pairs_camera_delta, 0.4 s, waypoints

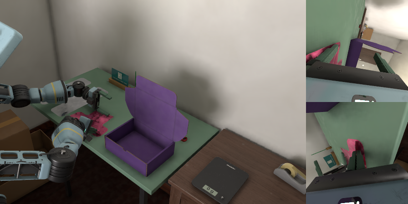R -301 147 1508, 39 20 90, -39 92 -3, 2. L -245 22 1608, 84 46 -29, 20 -76 -62, 110. Base. Camera 1000, 5 -83 -56

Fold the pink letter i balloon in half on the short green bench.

R: position x=+0 y=+1 z=+0 rotation rx=+0.0 ry=+0.1 rz=-0.1 grip=+1 | L: position x=+1 y=+2 z=+3 rotation rx=+0.2 ry=-1.0 rz=-0.2 grip=+1 | base forward=+1 left=+0 turn_left=+0.0
